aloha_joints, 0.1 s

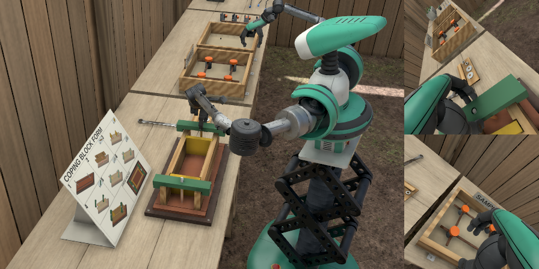R joints 132 81 -105 104 95 -72 8, 500 -369 275, -1 -1 -100, 96 27 -1, 51, tips 14 14 125, 24 79 126, 6 80 126, -10 40 66, -22 39 60. L joints 110 70 -103 109 116 -59 -40, 463 205 148, 1 2 -100, -31 95 2, 35, tips 16 -21 124, 24 -71 125, 6 -71 125, -10 -43 56, -22 -42 51. Torso joints 251. Base. Camera -244 1580 1148, 38 -74 -56, -88 -47 3
[1.924, 1.225, -1.795, 1.910, 2.017, -1.022, -0.700, 0.36, 0.016, -0.021, 0.124, 0.024, -0.071, 0.125, 0.006, -0.071, 0.125, -0.010, -0.043, 0.056, -0.022, -0.042, 0.051, 2.308, 1.418, -1.838, 1.808, 1.657, -1.251, 0.135, 0.53, 0.014, 0.014, 0.125, 0.024, 0.079, 0.126, 0.006, 0.080, 0.126, -0.010, 0.040, 0.066, -0.022, 0.039, 0.060, 0.251, 0.000, 0.000, 0.000]

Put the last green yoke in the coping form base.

[1.901, 1.229, -1.801, 1.913, 2.006, -1.000, -0.710, 0.21, 0.018, -0.043, 0.118, 0.023, -0.059, 0.122, 0.005, -0.060, 0.121, -0.010, -0.043, 0.056, -0.022, -0.042, 0.051, 2.308, 1.418, -1.838, 1.808, 1.657, -1.252, 0.135, 0.53, 0.015, 0.013, 0.125, 0.024, 0.080, 0.126, 0.006, 0.080, 0.126, -0.010, 0.041, 0.066, -0.021, 0.039, 0.060, 0.251, 0.000, 0.000, 0.000]
